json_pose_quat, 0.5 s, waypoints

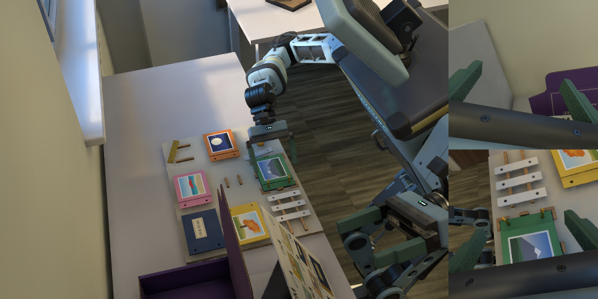R 378 -129 854, 0 73 -69, 100 -1 0, 110. L 429 464 1247, 99 7 -8, 3 -90 -44, 110. Base. Camera 693 872 1855, -12 -74 -66, -97 23 -8
{"right": {"position": [0.378, -0.129, 0.854], "rotation": [0.279, -0.652, -0.647, -0.279], "gripper": 0.110}, "left": {"position": [0.429, 0.464, 1.247], "rotation": [0.177, -0.722, 0.139, -0.654], "gripper": 0.110}, "base": [0.000, 0.000, 0.000]}

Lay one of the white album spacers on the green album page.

{"right": {"position": [0.380, -0.061, 0.858], "rotation": [0.277, -0.653, -0.648, -0.276]}, "left": {"position": [0.430, 0.464, 1.247], "rotation": [0.176, -0.723, 0.139, -0.653]}}
